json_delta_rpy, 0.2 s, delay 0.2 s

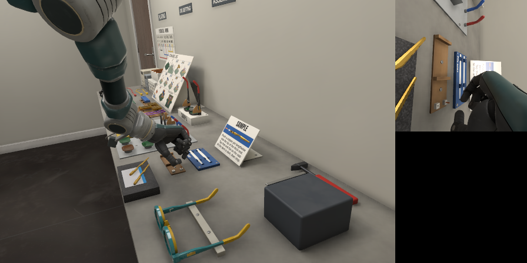R 504 -281 33, 29 -54 -79, 88 48 0, 7, tips 18 31 106, 18 63 108, 7 43 74, -10 40 66, -22 39 59. Base. Camera 130 -868 382, 55 76 -35, 79 -61 -7

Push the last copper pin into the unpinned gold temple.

{"arm": {"position": {"x": -1.1, "y": 3.1, "z": -5.5}, "rotation": {"roll": -2.7, "pitch": -1.6, "yaw": 0.0}}}
